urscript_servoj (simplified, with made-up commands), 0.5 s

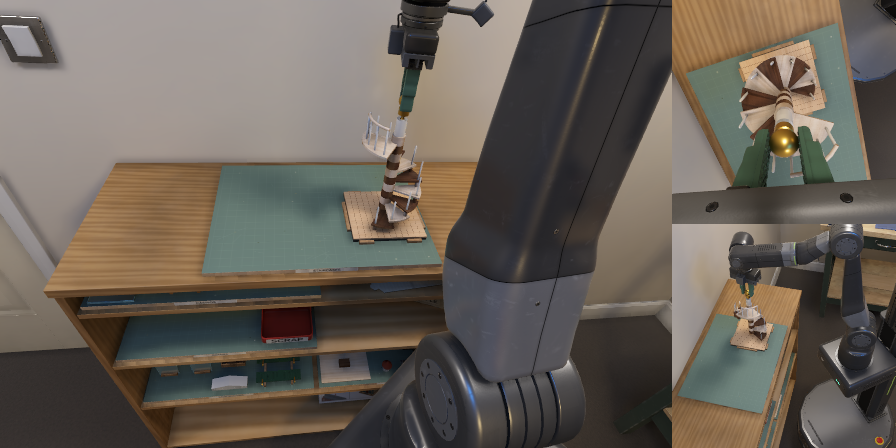R joints 33 22 78 -1 81 -71, 409 -307 1141, -1 -1 -100, -62 78 0, 25. Torso joints 474. Base. Camera 75 242 1409, 48 -57 -67, -72 -69 7
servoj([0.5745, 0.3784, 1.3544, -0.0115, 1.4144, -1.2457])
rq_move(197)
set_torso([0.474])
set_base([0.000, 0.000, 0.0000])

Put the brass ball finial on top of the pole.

servoj([0.5752, 0.3830, 1.3622, -0.0107, 1.4037, -1.1462])
rq_move(255)
set_base([0.000, 0.000, -0.0001])
